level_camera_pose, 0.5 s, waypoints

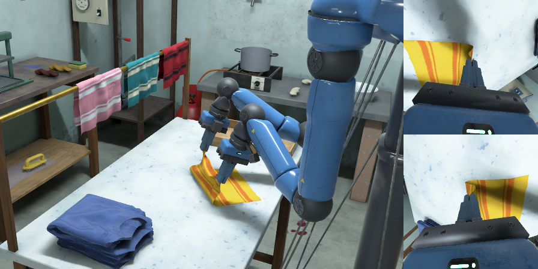R 40 658 1433, -31 95 -8, 92 32 25, 2. L 94 669 1230, -35 94 -1, -90 -34 -28, 2. Base. Camera 759, 2 39 92, 100 -5 0
R510665608469595492592532525002 L523667557465594499410466472002 B500500500

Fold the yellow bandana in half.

R523672611467594491591534523000 L534673560470595501408471473000
